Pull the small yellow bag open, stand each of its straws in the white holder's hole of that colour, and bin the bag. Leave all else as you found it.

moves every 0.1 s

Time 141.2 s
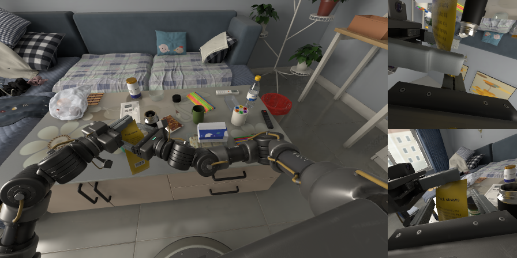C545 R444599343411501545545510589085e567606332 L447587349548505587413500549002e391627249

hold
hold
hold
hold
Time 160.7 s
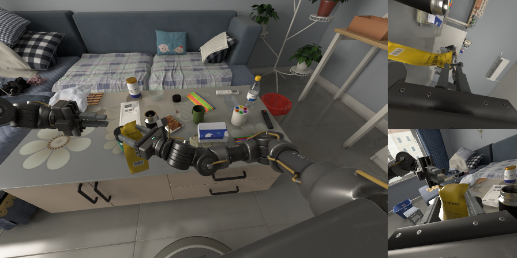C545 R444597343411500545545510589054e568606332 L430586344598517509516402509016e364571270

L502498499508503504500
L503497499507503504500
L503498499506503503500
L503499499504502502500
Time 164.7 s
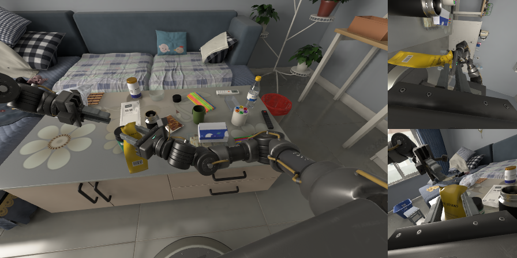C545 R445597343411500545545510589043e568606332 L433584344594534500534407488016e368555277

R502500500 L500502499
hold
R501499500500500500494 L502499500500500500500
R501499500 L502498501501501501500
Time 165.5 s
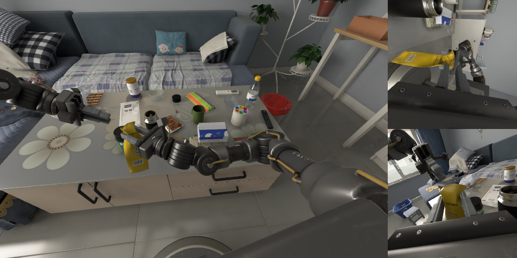C545 R444597343411501545545510589037e568605332 L433584344592539498538409486016e369552278

L505495501503504507500
R502499500 L507495502504505508500
L508495502504505508500
L509494502504505507500
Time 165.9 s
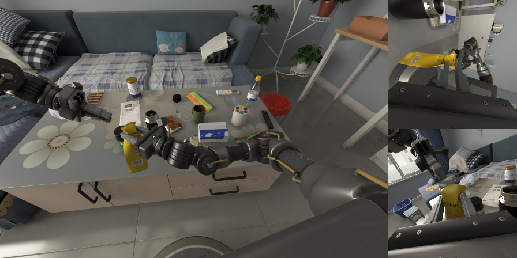C545 R445597343411501545545510589037e569605332 L434584344588548495546413479016e373546281

L509494501504504508500
R505499500 L509496501504504508500
L510496501504505508500
L510496501503505508500
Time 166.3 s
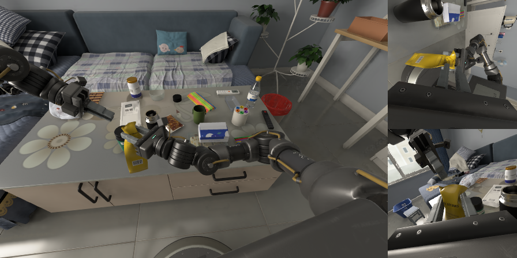C545 R445597343411501545545510589037e569605332 L436584345582556492552419472016e376540283

L510496501503505508500
L510497501503504508500
L509498500503504508500
L508499500503504508500
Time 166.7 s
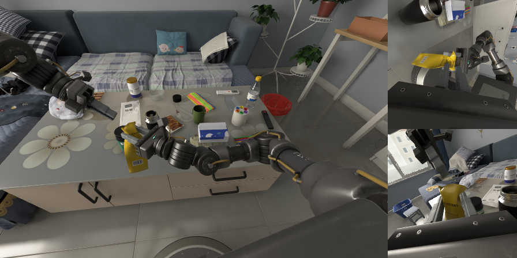C545 R445597343411501545545510589037e569606332 L438583345576565490558426466016e380534286

L508498500504505508500
R503498500 L508499500503504507500
L508499500503504507500
L507500500503504508500
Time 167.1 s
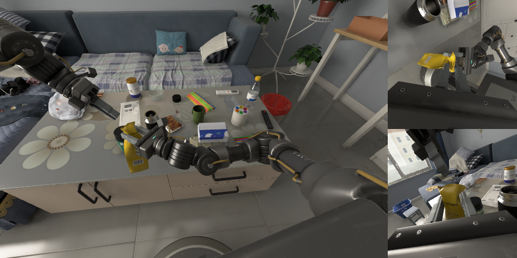C545 R445597343411501545545510589037e569606332 L440583345568572489563434459016e384529288

L506500500503504508500
R502498499 L507499499503504507500
L506500499503504507500
L506501499503504507500
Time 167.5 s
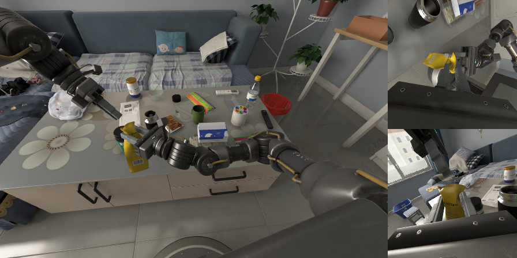C545 R444597343411501545545510589037e568606332 L441584345560579488566442452016e387525289

L507500499503504508500
L508500500504504508500
R502499500 L508500500504504508500
L508500500503504507500
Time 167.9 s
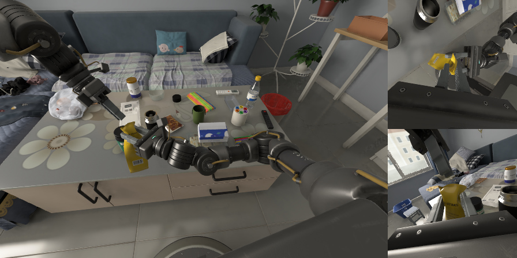C545 R444597343411501545545510589037e568606332 L443585345551585489569452446016e391521290

L507500500502504506500
L505500500502503504500
L504500499502502503500
R502499500 L502500499501501502500
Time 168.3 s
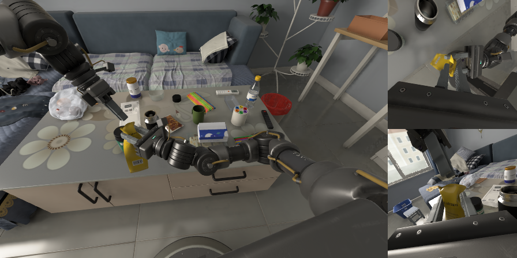C545 R444597343411501545545510589037e568606332 L444585345546588490569457442016e393519291

hold
hold
hold
hold
L501501500
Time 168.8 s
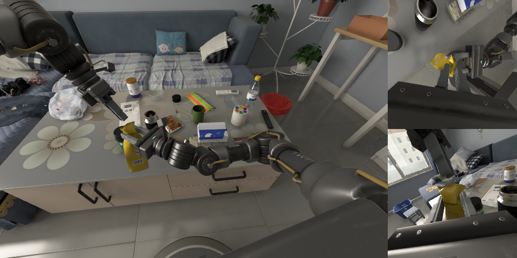C545 R444597343411500545545510589037e568606332 L444585345545589489569458441016e393519291

L502502499
L503503499
L504504499
L505505499
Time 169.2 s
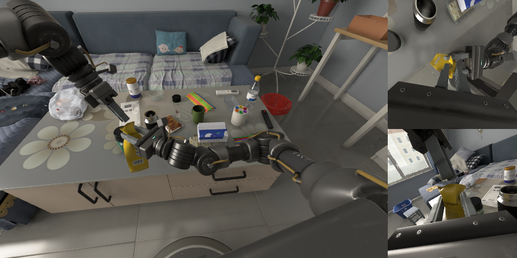C545 R444597343411500545545510589037e568606332 L446586345545589490569458442016e393520291

L505506498
L505507498
L504507499
L503506499
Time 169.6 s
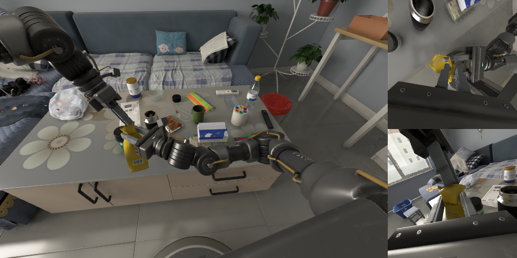C545 R444597343411500545545510589037e567606332 L447589344545589489569458442016e393522292

L503506499
L502505499
L502503500
hold
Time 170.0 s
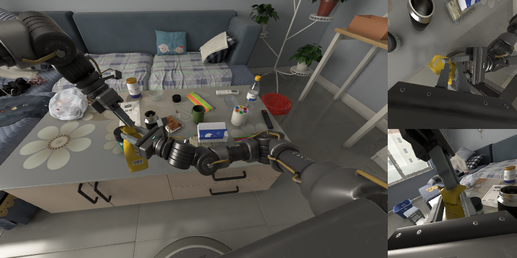C545 R444597343411500545545510589037e567606332 L448591344545589490569458442016e392523292

hold
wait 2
L500500500
hold
hold
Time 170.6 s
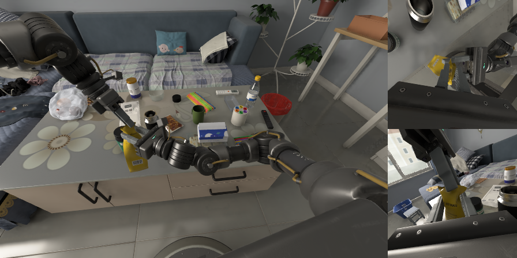C545 R444597343411500545545510589037e567606332 L448591344545589489569458442016e392524292

hold
hold
hold
L500499500
L500499500
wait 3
L500500500500500500495
hold
hold
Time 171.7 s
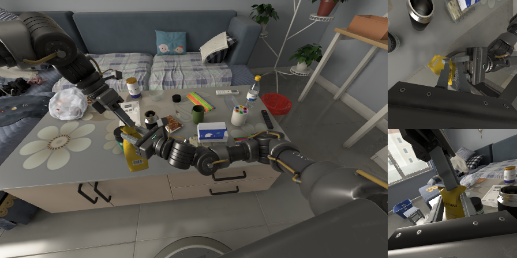C545 R444597343411500545545510589037e567606332 L448591344545589490569458442015e392524292

hold
L500499500500500500497
hold
L500499500500500500497
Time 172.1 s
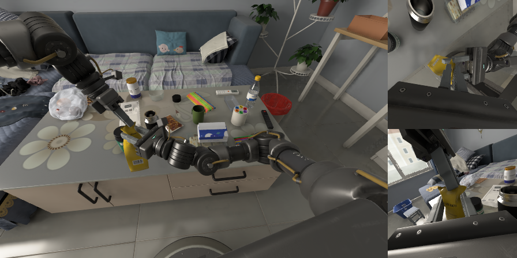C545 R444597343411500545545510589037e567606332 L448591344545589489569458442007e393523292

hold
hold
hold
hold
L500500500500500500497
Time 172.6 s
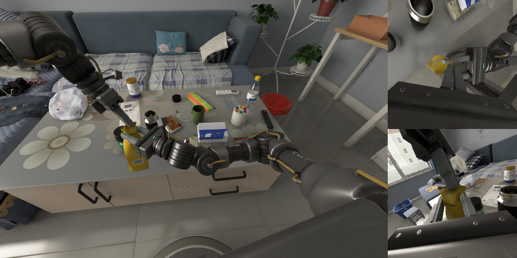C545 R444597343411500545545510589037e567606332 L448591344545589489569458442004e393523292

hold
hold
L500500500500500500505
hold
hold
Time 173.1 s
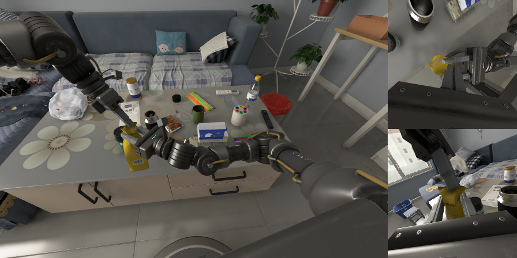C545 R444597343411500545545510589037e567606332 L448591344545589489569458442003e393523292

L500500500500500500505
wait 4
L500501499500500500505
hold
hold
R500498500500500500520 L500499499501500502500
R500496500 L500498499502500504500
R500494500 L500495499504500507500
R500491500 L500492499505500511500
R500488500 L501489498508500515500
R500485500 L501485498510500519500e515467495
R500481500 L501481497512500524500e521456493
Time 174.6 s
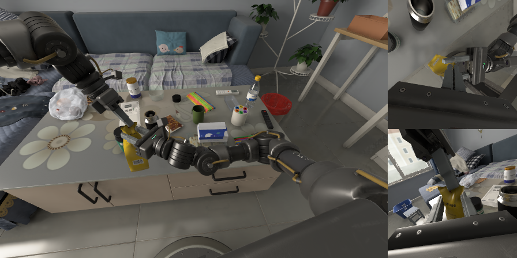C545 R444597343411501545545510589038e567606332 L448591344545589490570458442002e393523292

R500478500 L501477497515500528500e526449492
R500474500 L502473497517500533500
R500471500 L502469496519500537500
R500500500 L500500500500500500500e500500500
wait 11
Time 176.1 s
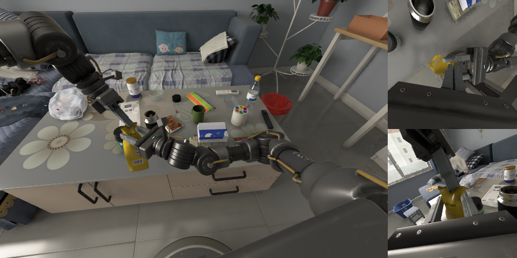C545 R444597343411501545545510589043e568606332 L448591344544589490570458442002e393523292

hold
hold
hold
hold
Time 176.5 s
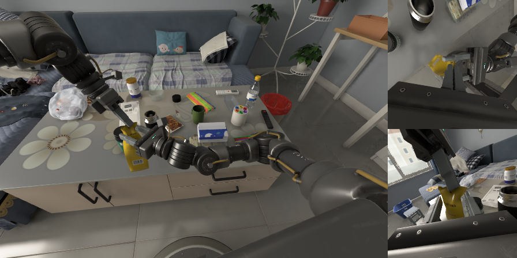C545 R444597343411500545545510589051e568606332 L448591344545589490570458442002e393523292

hold
hold
L500498500
L500496500
L500494500
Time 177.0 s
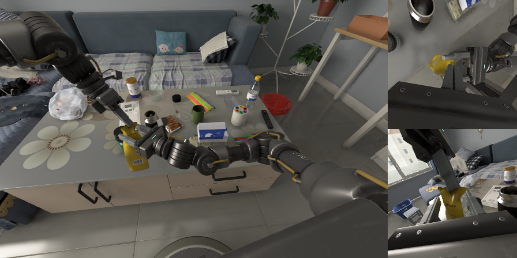C545 R444597343411500545545510589056e568606332 L448591344545589489570458442002e393523292

L500492500
L500489500
L500486500
L500483500
L500481500
L500480500
L500478500
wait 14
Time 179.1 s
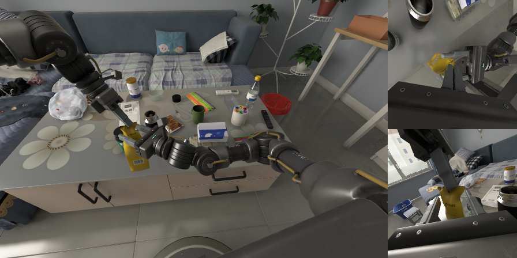C545 R444597343411500545545510589057e568606332 L448590343545589488569457442002e393523292

hold
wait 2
R500500499500500500481 L500485502
L501490502501500500500
L501495501
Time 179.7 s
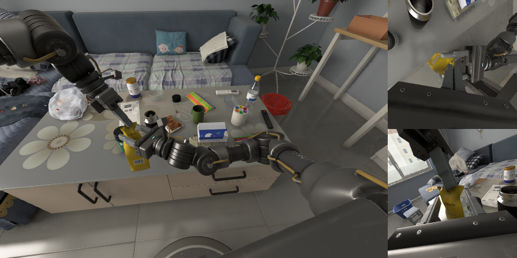C545 R444597343411500545545510589055e568606332 L448590343545588488569457443002e393523292

L501499500
L501500500
hold
hold
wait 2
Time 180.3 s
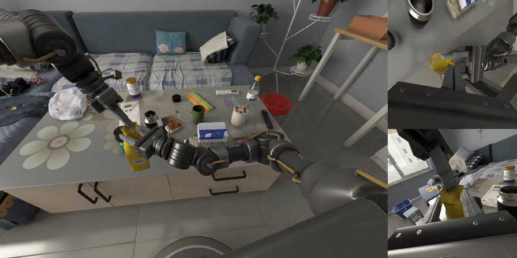C545 R444597343411501545545510589050e568606332 L448590343545589488570457443002e393523292

hold
hold
hold
hold
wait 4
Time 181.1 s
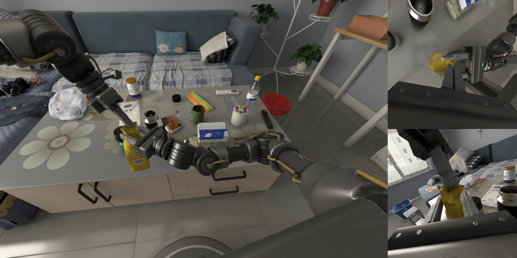C545 R444597343411501545545510589043e567606332 L448590343545589489570457442002e393523292

R501499499500500500504
L500500499
L500500499499500499490
hold
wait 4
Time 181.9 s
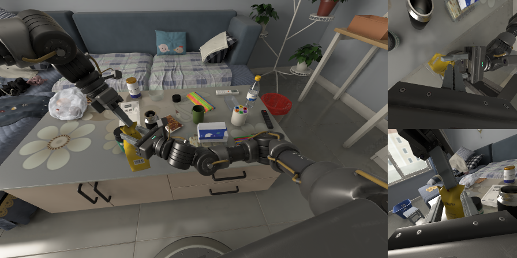C545 R444597343411501545545510589041e567606332 L448590343545588489569457442002e393523292

hold
hold
L500501499499500500500
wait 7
R500497500 L499499500
R500496500500500500490 L499498500
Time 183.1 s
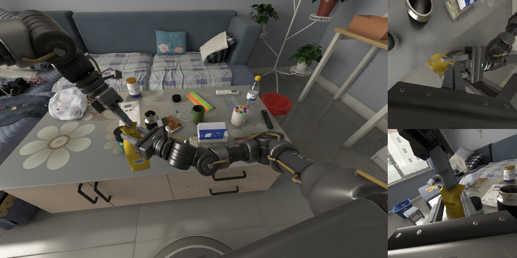C545 R444597343411501545545510589038e568606332 L449590343546588488569457442002e393523292

R500493500 L499495500
R500491500 L499493500
R500487500 L499489500
R500484500 L499486500
R500480500 L499482500
R500477500 L499479500
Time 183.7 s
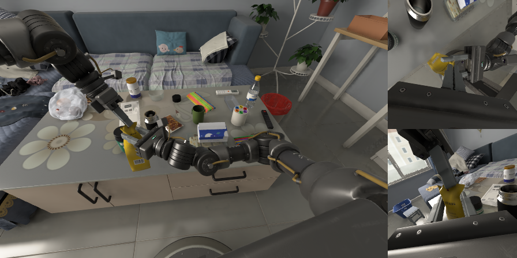C545 R444597343411502546545511588036e568606332 L448590343546588488569456442002e393523292

R500473500 L499476501
R500469500 L500472501
R500465500 L500469501e508475494
R499461500 L500466502e509471492
R499458500502499501510 L500462502
